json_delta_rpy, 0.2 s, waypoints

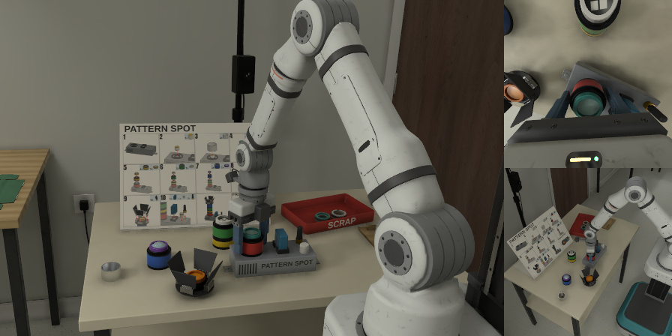R 209 -471 65, 0 0 -100, -87 -49 0, 68. Base. Camera 478 619 666, -22 -91 -34, -97 22 4

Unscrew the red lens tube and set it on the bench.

{"arm": {"position": {"x": 0.1, "y": -0.1, "z": 0.6}, "grip": 0.44}, "base": {"forward": 0.1, "left": 0.0, "turn_left": 0.0}}
